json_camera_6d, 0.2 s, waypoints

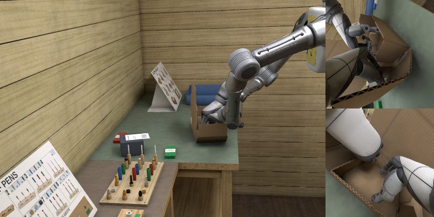R 253 106 2059, 5 96 28, -98 11 -18, 49, tips 11 6 134, 16 96 136, 7 47 80, -11 44 72. L 209 136 1962, -61 78 17, 14 31 -94, 0, tips 19 -45 121, 19 -59 123, 7 -48 68, -11 -47 60. Base. Camera 720, -5 -96 -27
{"right": {"position": [0.253, 0.106, 2.059], "rotation": [0.201, 0.261, -0.944, -0.978, 0.106, -0.179], "gripper": 0.049, "thumb": [0.011, 0.006, 0.134], "index": [0.016, 0.096, 0.136], "middle": [0.007, 0.047, 0.080], "ring": [-0.011, 0.044, 0.072]}, "left": {"position": [0.209, 0.136, 1.962], "rotation": [0.783, 0.546, 0.297, 0.137, 0.314, -0.939], "gripper": 0.000, "thumb": [0.019, -0.045, 0.121], "index": [0.019, -0.059, 0.123], "middle": [0.007, -0.048, 0.068], "ring": [-0.011, -0.047, 0.060]}, "base": [0.000, 0.000, 0.000]}

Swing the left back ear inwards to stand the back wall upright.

{"right": {"position": [0.252, 0.107, 2.059], "rotation": [0.201, 0.260, -0.944, -0.978, 0.106, -0.179], "gripper": 0.049, "thumb": [0.012, 0.006, 0.134], "index": [0.016, 0.096, 0.136], "middle": [0.007, 0.047, 0.080], "ring": [-0.011, 0.043, 0.072]}, "left": {"position": [0.210, 0.141, 1.963], "rotation": [0.783, 0.549, 0.294, 0.136, 0.310, -0.941], "gripper": 0.000, "thumb": [0.021, -0.066, 0.111], "index": [0.024, -0.037, 0.109], "middle": [0.007, -0.048, 0.068], "ring": [-0.011, -0.046, 0.060]}, "base": [0.000, -0.001, 0.000]}
